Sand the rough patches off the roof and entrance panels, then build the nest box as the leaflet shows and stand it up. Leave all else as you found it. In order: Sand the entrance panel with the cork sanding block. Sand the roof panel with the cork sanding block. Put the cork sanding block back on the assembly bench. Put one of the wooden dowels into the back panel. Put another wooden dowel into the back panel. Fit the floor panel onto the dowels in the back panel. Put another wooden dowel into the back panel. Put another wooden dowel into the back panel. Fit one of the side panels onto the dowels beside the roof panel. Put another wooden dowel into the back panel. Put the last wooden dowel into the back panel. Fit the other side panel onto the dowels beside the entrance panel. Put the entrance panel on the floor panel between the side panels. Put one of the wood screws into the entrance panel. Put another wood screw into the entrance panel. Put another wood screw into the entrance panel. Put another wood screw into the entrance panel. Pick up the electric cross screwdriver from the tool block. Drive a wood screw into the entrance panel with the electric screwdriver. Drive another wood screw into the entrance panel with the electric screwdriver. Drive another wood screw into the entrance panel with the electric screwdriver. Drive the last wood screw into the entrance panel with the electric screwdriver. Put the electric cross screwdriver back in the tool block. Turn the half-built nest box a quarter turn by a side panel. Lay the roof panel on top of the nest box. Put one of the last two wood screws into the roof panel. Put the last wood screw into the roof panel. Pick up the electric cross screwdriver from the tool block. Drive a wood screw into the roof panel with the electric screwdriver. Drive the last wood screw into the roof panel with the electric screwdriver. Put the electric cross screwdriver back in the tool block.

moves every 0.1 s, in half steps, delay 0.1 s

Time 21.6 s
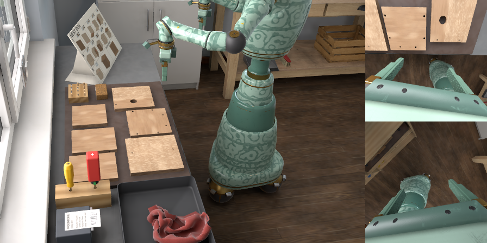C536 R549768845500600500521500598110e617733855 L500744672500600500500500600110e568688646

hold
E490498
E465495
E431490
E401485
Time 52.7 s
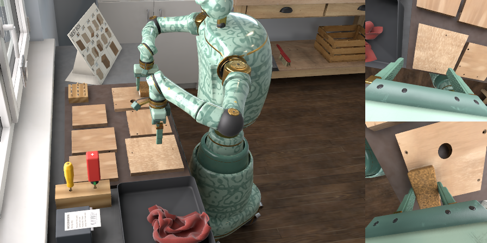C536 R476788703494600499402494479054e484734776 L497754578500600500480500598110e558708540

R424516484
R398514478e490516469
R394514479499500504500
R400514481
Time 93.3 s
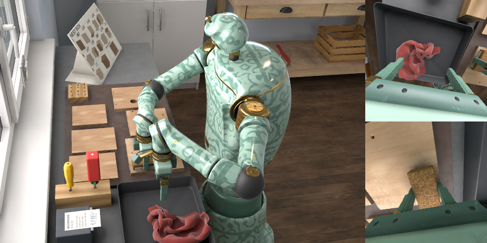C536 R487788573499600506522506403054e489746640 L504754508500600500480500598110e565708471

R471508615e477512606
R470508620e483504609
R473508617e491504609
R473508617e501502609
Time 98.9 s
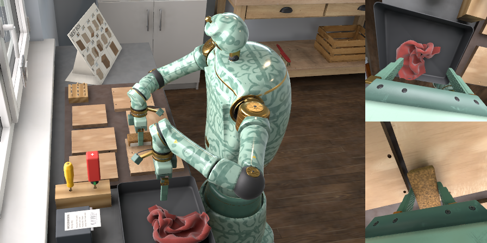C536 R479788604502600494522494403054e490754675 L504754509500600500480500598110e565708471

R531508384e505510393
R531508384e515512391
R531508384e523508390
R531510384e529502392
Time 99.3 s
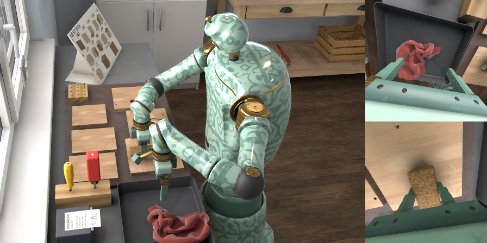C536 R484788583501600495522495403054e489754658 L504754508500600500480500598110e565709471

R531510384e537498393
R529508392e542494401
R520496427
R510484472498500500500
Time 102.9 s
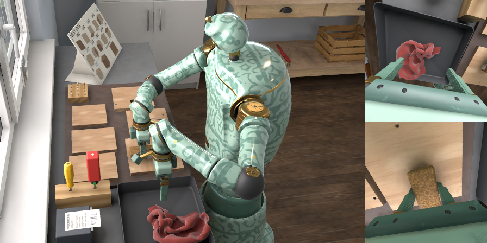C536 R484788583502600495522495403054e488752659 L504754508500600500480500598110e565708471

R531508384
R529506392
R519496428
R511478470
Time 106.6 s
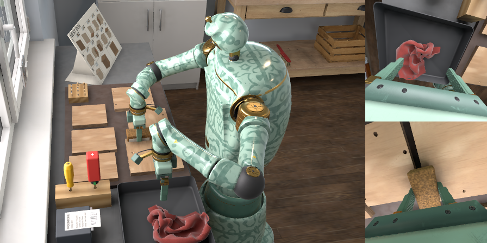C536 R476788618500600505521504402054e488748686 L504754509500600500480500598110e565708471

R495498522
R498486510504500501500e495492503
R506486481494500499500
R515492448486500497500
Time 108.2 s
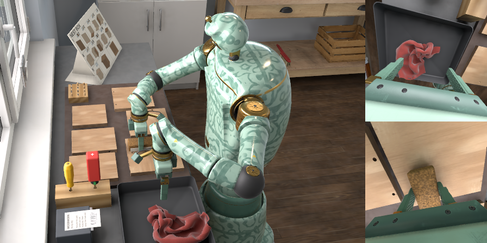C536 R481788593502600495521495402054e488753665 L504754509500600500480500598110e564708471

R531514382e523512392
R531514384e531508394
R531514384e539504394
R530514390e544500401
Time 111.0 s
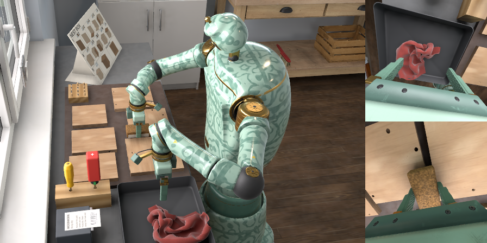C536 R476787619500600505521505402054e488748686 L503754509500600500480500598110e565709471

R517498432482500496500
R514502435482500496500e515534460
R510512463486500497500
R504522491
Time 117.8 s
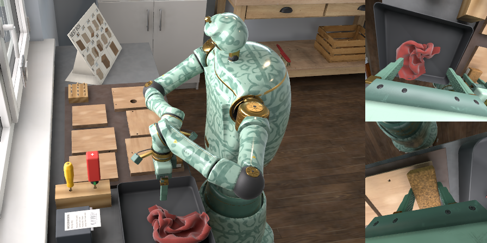C536 R510788576497600505521506402054e490747641 L503754508500600500480500598110e565708471

R490518547
R479514590
R471514618e475506607
R470512620e486506614
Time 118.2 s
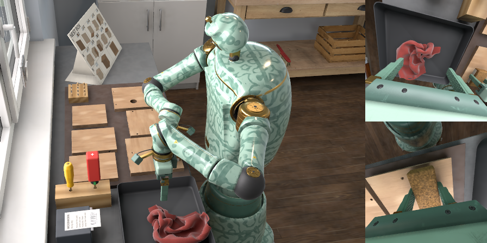C536 R508788588498600503521504402054e488749650 L504754508500600500480500598110e565708471

R473512619e494502613
R473512619e504498615
R472512621e515500620
R474512613
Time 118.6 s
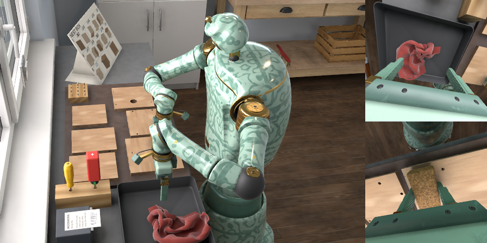C536 R502788615498600504521504402054e488750682 L504754508500600500480500598110e565708471

R483512580
R491510543
R496500520505500503500
R498488508
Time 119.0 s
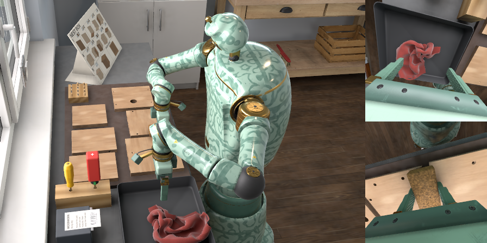C536 R500788625498600505521505402054e491748693 L504754508500600500480500598110e565709471

R504486480496500499500
R513492450486500497500
R516498434482500496500e510538461
R516502436480500496500
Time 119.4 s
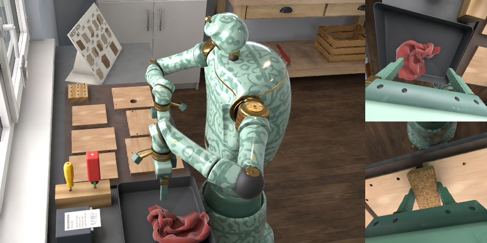C536 R501787617499600498521499402054e490750687 L504754508500600500480500598110e565708471

R508512463
R502522490
R500518502
hold
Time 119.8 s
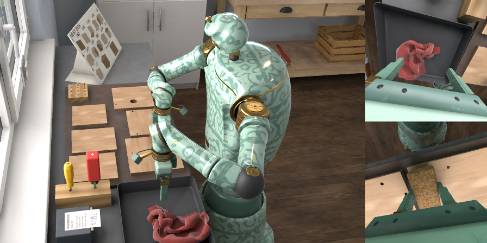C536 R502788612500600494521494402054e492754684 L504754508500600500480500598110e565708471

hold
hold
R512514455
R521514410e499522410
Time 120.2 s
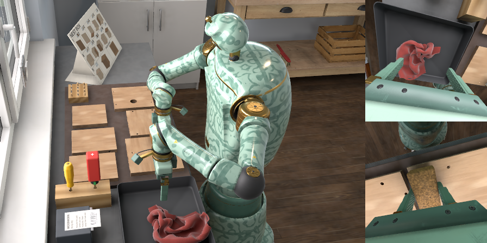C536 R503788610500600495521495402054e491754681 L504754509500600500480500598110e565708471

R529514382e506526387
R529514382e516524389
R529514385e527522393
R529514385e536520397
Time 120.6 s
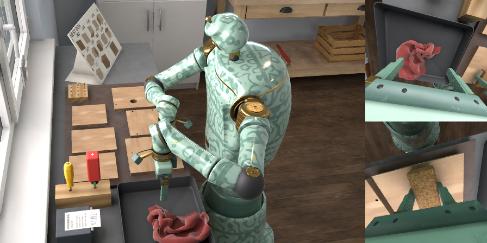C536 R508788586499600495521496402054e490754656 L504754509500600500480500598110e565708471

R529514382e546520397
R530514390
R520514425
R510512463
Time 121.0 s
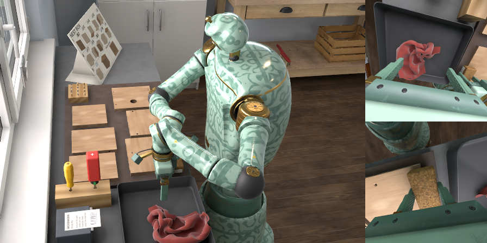C536 R512788566499600495521496402054e495753638 L504754508500600500480500598110e565708471

R505500485
R504482491494500499500
R503452495
R502432500
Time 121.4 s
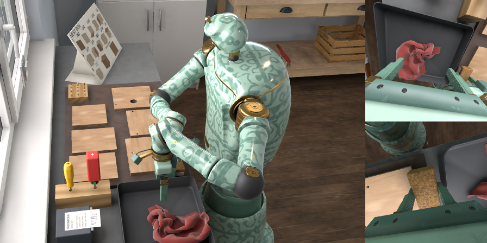C536 R513784562500600492521493402054e495750634 L504754508500600500480500598110e565709471

R502450502e482462490
hold
R502498500
hold
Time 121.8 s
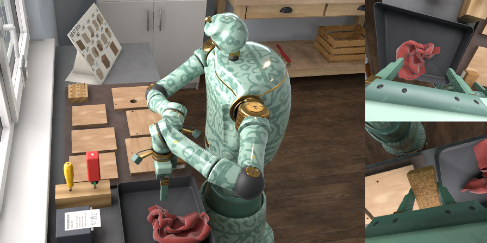C536 R513778563500600493521493402054e493746632 L504754508500600500480500598110e565709471

R496498507500502500500
R476490536500512500500
R454486570502522500500
R439492593502530498500e456486593
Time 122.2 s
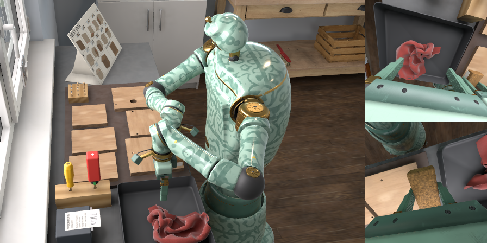C536 R508776570499600493513493401054e488743640 L504754508500600500480500598110e565708471

R433500604502534498500e465496607
R430506606502534500500e474498613
R430506606504534501500e482494611
R430506608504536499500e490494612
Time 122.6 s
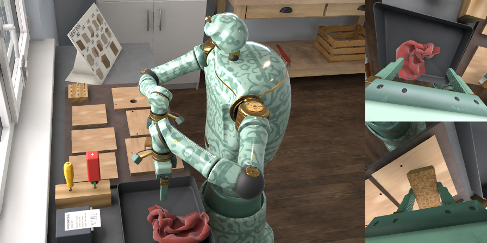C536 R495777591497600494489494401054e483743663 L504754508500600500480500598110e565708471

R430506608502536498500e500494613
R432506608502534500500e510494608
R430506608504534501500e519494604
R432506606504536501500e525494595
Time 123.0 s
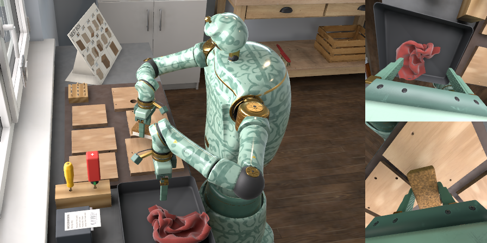C536 R481779614497600496465495407054e485742686 L504754509500600500480500598110e565708471

R430506606502536500500e529494592
R432506608502534500500e531494584
R432506606502534498500
R433504604502534500500
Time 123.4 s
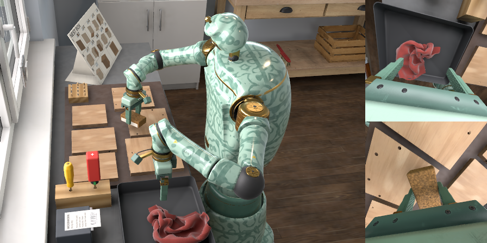C536 R466780636497600498442497419054e492741703 L503754509500600500480500598110e565709471

R432504606502534500500
R432506606502534500500
R433506604502536500500
R433504604502534500500e522494529
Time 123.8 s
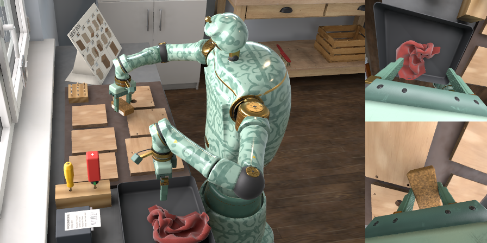C536 R452782658497600500423498436054e498738714 L503754509500600500480500598110e565709471

R433504604502534500500
R435506605502534500500
R433506604502534500500
R433504604502536500500
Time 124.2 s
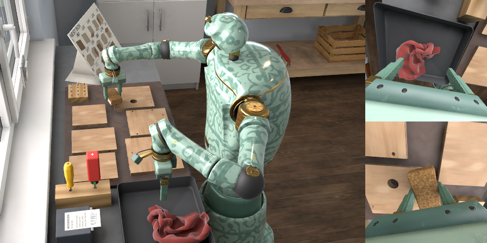C536 R439783681499600502410500456054e500736717 L504754509500600500480500598110e565708471

R435508601502534500500
R445528586502528500500
R455546568502522500500
R474536537502512502500
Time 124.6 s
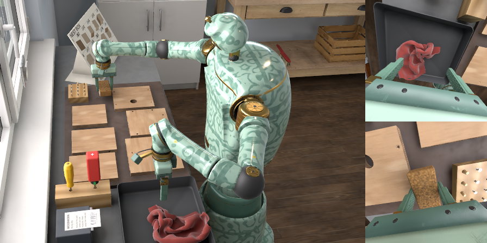C536 R427789699501600503403501476054e497737714 L503754509500600500480500598110e565708471

hold
R500500498502500502500
hold
R500502498
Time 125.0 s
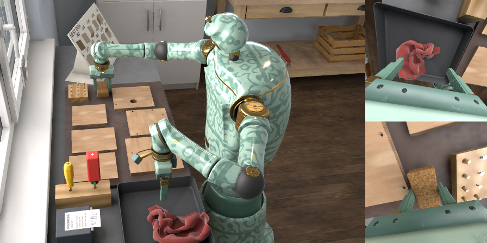C536 R426790701499600503402500478054e497737713 L504754508500600500480500598110e565708471

R498510498
R497516497
R497520495
R497520497500502500513
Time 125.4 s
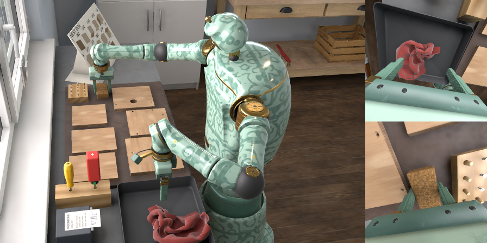C536 R425794700500600503402500478054e497738712 L503754508500600500480500598110e565708471

R498512498
hold
hold
hold
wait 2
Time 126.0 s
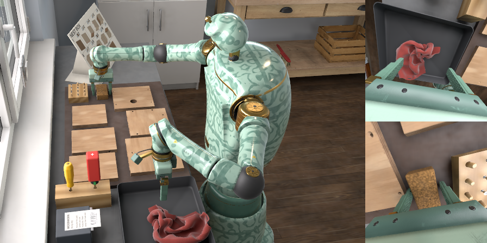C536 R425795700500600503402500479067e496739711 L504754509500600500480500598110e565708471

hold
R500500500
hold
R500500498
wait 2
R500458500
R502420500
R502432500
hold
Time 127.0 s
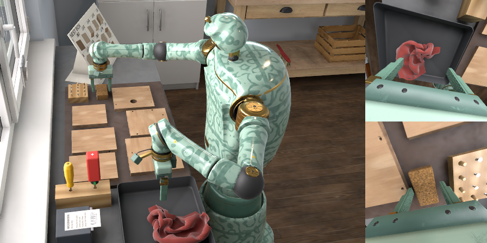C536 R425787700499600503402500479067e496736713 L503754509500600500480500598110e565708471

hold
hold
R495474495496516501460
R490454488491534502460
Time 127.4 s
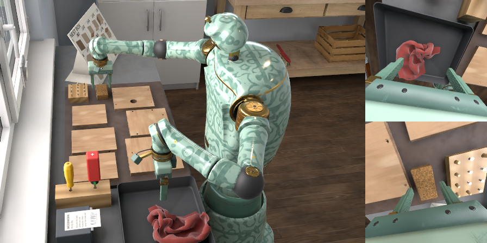C536 R425784700500600503402500480066e495734713 L503754509500600500480500598110e565708471

R486462481487548501470
R482486478485552501500
R480496477485556501500
R479498481485556503500
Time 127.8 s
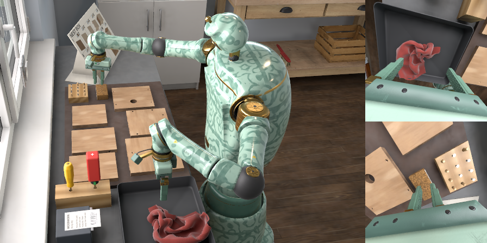C536 R421778696497600495401498515022e493732711 L503754508500600500480500598110e565708471

R479498481487556505500
R480498479487556505500
R478498479486556507500
R478498481488556508500
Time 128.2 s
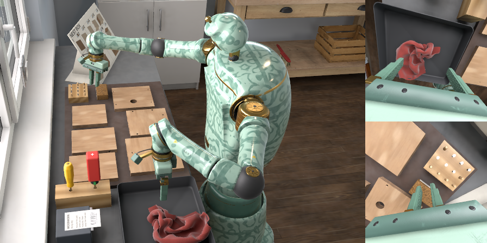C536 R417778692491599489413498549022e493732711 L504754509500600500480500598110e565708471

R479498483490554508500
R479498481490554510500
R477498483489556512500
R477500485489556512500
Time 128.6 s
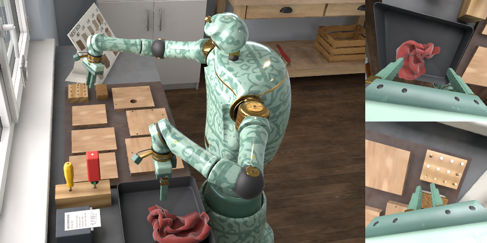C536 R412778688478597488444498583022e494734711 L503754508500600500480500598110e565708471

R479512485492552510500
R482524488494544509500
R490518492495528505500
hold
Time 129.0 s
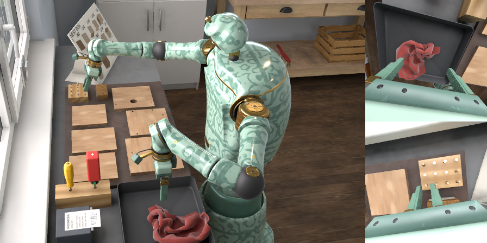C536 R408781685467594492476499597022e494736710 L503754508500600500480500598110e565708471

R502498500500502502500
hold
hold
R500514502
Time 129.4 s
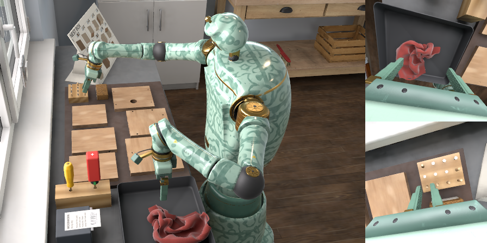C536 R408781685466594493479500598022e495736710 L504754509500600500480500598110e565708471

R500526502
R502528502
R502520502
R502510500
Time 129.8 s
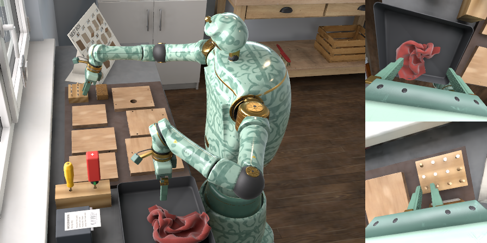C536 R407785685466594493478500598022e495738710 L503754509500600500480500598110e565708471

hold
hold
R500498500500500498478
hold
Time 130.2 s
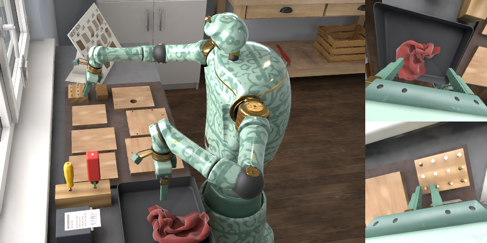C536 R408787685466594493478500598022e495739710 L503754508500600500480500598110e565708471

R500500500500500500500
R502500500
hold
hold
